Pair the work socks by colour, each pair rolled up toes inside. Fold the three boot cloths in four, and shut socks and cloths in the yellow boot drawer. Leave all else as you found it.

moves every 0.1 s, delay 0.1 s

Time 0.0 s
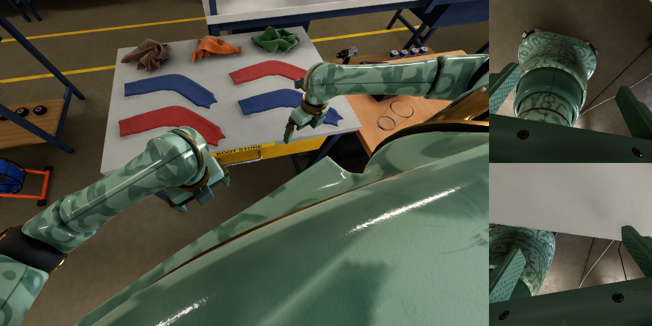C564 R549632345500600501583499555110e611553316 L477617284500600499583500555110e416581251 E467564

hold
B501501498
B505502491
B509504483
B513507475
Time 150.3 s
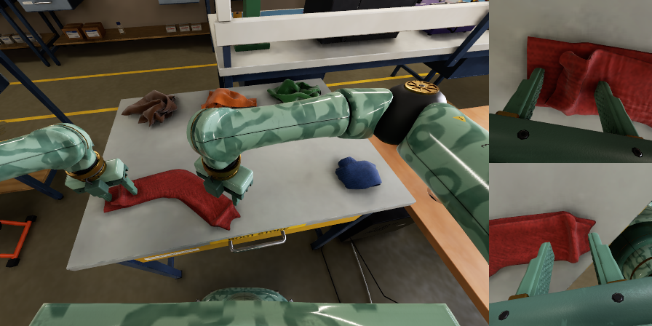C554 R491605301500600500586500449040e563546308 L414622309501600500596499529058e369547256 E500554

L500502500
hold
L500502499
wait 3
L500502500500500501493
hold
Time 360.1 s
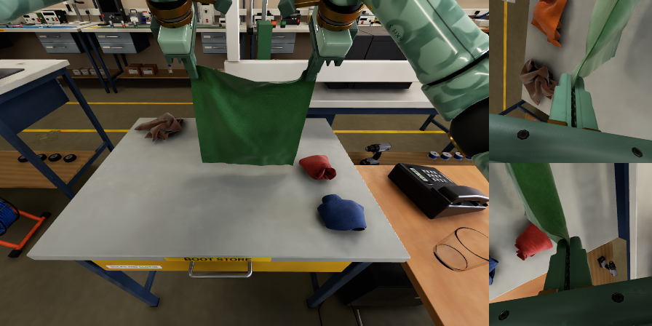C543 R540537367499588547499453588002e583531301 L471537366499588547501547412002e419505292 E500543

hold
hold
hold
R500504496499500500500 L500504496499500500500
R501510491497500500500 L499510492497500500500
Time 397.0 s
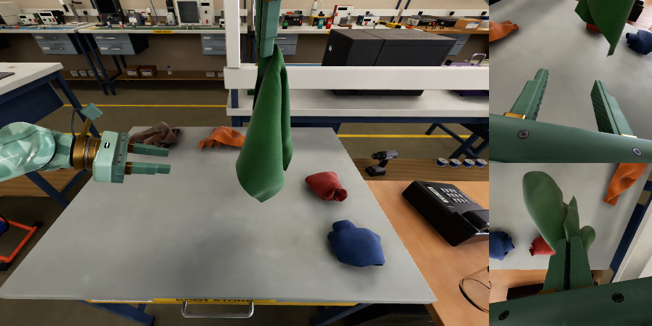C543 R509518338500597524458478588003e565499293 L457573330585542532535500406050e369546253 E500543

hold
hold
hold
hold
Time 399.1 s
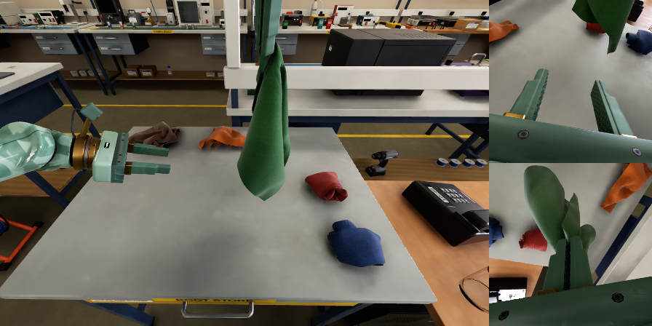C543 R509518338500597524438481576003e565499293 L457573330585542532535500406050e369546253 E500543

R500499499500489498500
R500499499501489498500
R501499500501489497500e500499500
R500499500500489497500
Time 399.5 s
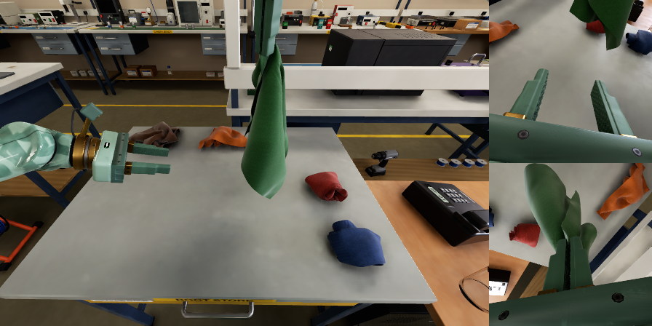C543 R509518338500597524427483566003e565499294 L457573330585542532535500406050e369546254 E500543

R500499499500489497500e501498498
R500499499500489497500
R501498499500489497500
R500499499500489497500
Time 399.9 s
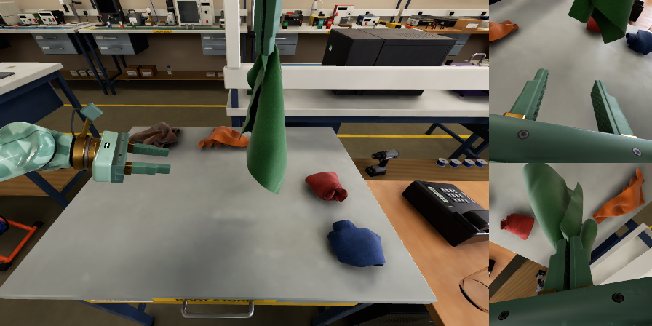C543 R509517338500597524415487551003e565498293 L457573330585542532535500406050e369546253 E500543

R500500499500489497500e501499499
R500500499500488497500
R500499499500488498500
R500499500500489498500e500500500
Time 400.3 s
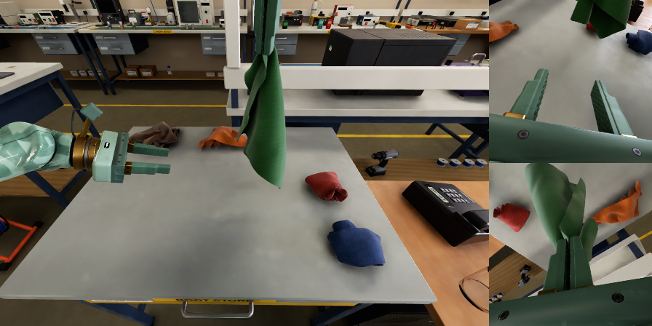C543 R509517338500597525408491538003e565498293 L457573330585542532535500406050e369546253 E500543

R500499500500489497500
R500498499500489497500
R500499499500492498500
R500500499500494499500
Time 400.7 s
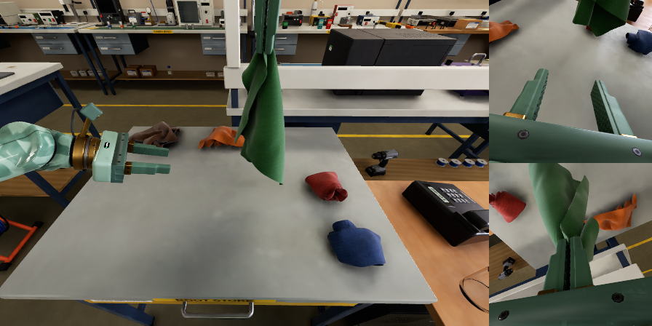C543 R509517338500597524402495520003e565499293 L457573330585542532535500406050e369546253 E500543

hold
hold
hold
hold
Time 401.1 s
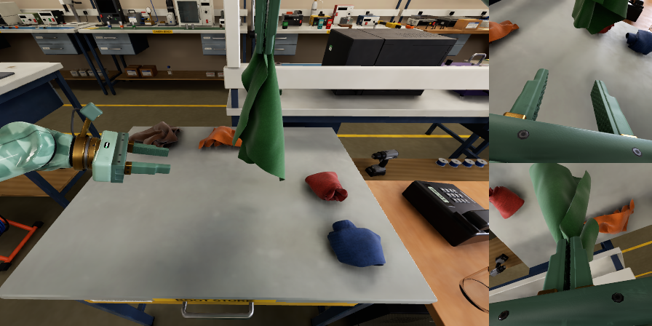C543 R509517338500597524401495516003e565499294 L457573330585542532535500406050e369546253 E500543

hold
hold
hold
hold
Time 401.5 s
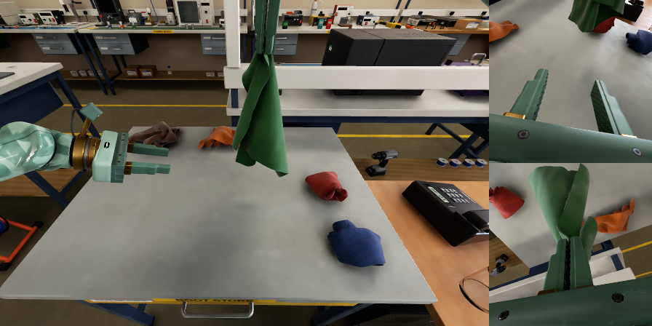C543 R509517338500597524401495517003e565499293 L457573330585542532535500406050e369546253 E500543

hold
hold
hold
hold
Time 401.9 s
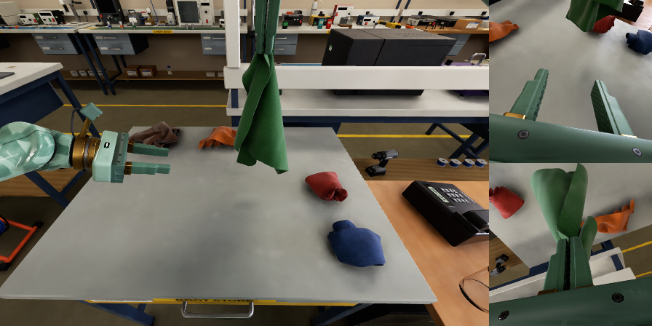C543 R509517338500597524401495517003e565499293 L457573330585542532535500406050e369546253 E500543

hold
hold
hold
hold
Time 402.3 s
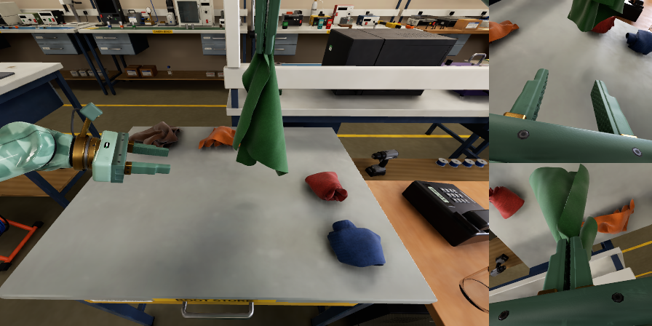C543 R509517338500597524401495517003e565499293 L457573330585542532535500406050e369546253 E500543

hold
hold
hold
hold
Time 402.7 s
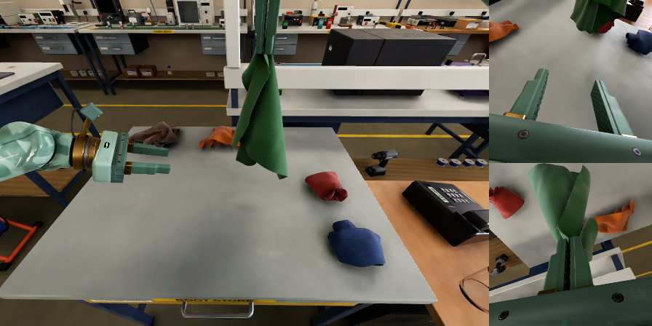C543 R509517338500597524401495517003e565499293 L457573330585542532535500406050e369546253 E500543

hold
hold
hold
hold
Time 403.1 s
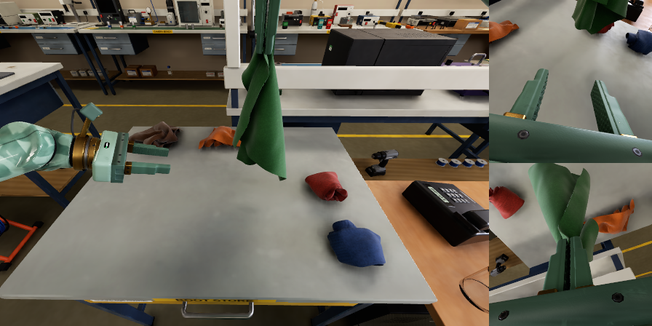C543 R509517338500597524401495517003e565499293 L457573330585542532535500406050e369546253 E500543

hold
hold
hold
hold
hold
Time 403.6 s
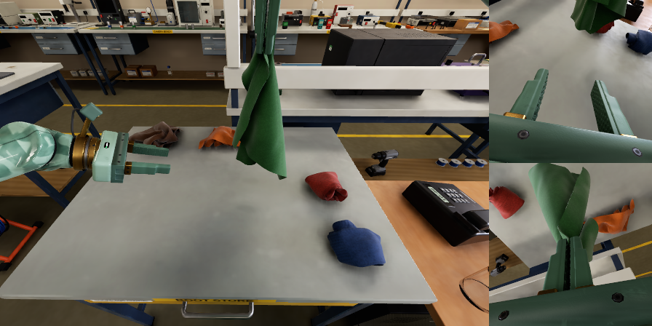C543 R509517338500597524401495517003e565499293 L457573330585542532535500406050e369546253 E500543

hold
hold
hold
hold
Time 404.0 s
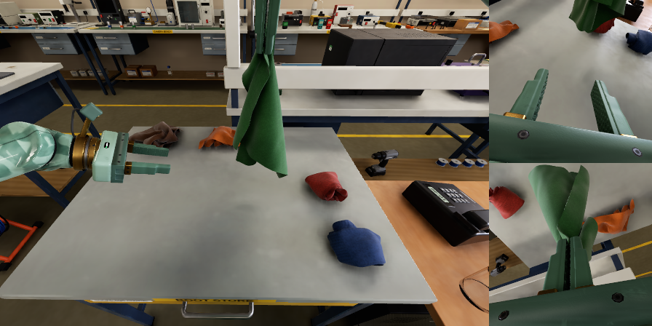C543 R509517338500597524401495517003e565499293 L457573330585542532535500406050e369546253 E500543

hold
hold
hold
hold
R501499499500501500500 L503498498500498500500
